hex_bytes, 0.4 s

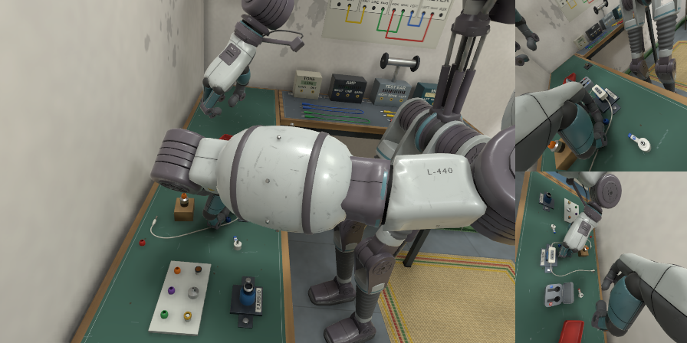R -56 305 721, -8 92 38, -69 23 -69, 13, tips 24 35 133, 26 82 135, 8 55 93. L -41 490 533, 0 100 3, -28 3 -96, 0, tips 24 -49 132, 28 -66 135, 9 -54 87. Camera 489, 5 55 83, 100 -9 0

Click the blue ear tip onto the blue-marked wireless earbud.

7FF7FF801800800800E3A8008008008008008008008008007F27FF7D6800800800FFF80480F8047F97EC7FB8017FD801
